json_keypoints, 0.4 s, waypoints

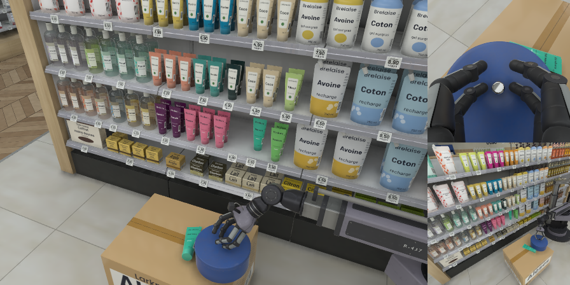R 601 -431 422, 72 -11 -69, -16 -99 0, 29, tips 18 -23 147, 18 22 146, -18 23 147, -18 -25 147. Camera 916 318 1353, -30 -78 -55, -93 36 0
{"arm": {"points": [515.2, -416.9, 504.3, 605.2, -406.4, 422.0, 597.4, -454.8, 421.9], "thumb": [18.5, -22.6, 146.5], "index": [18.4, 22.3, 146.2], "middle": [-18.4, 22.6, 146.7], "ring": [-18.4, -24.5, 146.7]}}

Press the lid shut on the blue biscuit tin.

{"arm": {"points": [515.9, -417.4, 502.2, 605.1, -406.4, 419.0, 597.5, -454.8, 418.9], "thumb": [18.5, -22.7, 146.0], "index": [18.4, 22.6, 146.3], "middle": [-18.4, 19.6, 147.3], "ring": [-18.4, -21.0, 147.1]}}
